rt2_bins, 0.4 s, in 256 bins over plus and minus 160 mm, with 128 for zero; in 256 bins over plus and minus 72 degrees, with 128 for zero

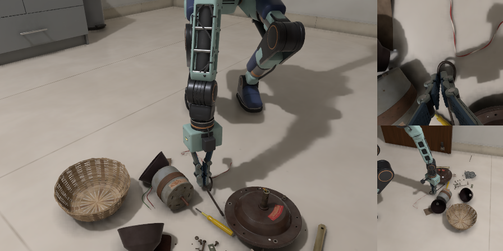R 483 -165 39, 6 2 -100, -31 95 0, 5. Camera 1139 -259 636, -85 7 -53, 8 100 0

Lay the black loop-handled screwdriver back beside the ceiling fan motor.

0 140 141 119 128 128 128 255
